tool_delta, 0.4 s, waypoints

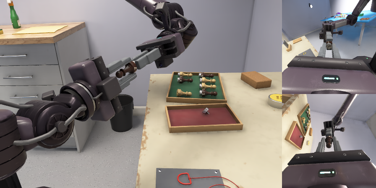R -37 158 461, 56 -10 82, -27 -96 7, 26. L -19 154 484, -62 13 -78, -73 29 62, 19. Camera 350, -2 43 90, 100 5 0

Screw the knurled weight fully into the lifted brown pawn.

R501501501500500499474 L500498500500500500512
